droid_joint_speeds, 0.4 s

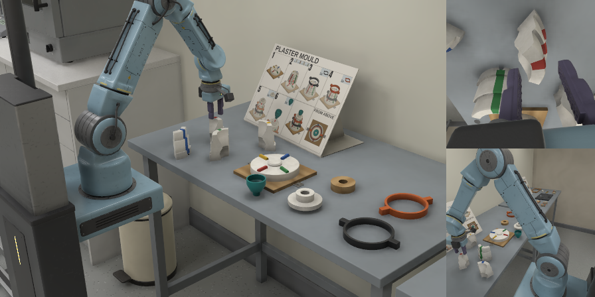R joints -1 28 10 115 -19 43 -99, 504 65 957, 0 0 -100, 97 23 0, 38. Torso joints 534. Base. Camera -694 -1514 1714, 56 72 -41, 78 -63 -4

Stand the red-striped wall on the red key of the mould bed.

[-0.02, 0.10, -0.01, -0.02, 0.00, -0.09, 0.06, 0.47, 0.000, 0.000, 0.000, 0.000]
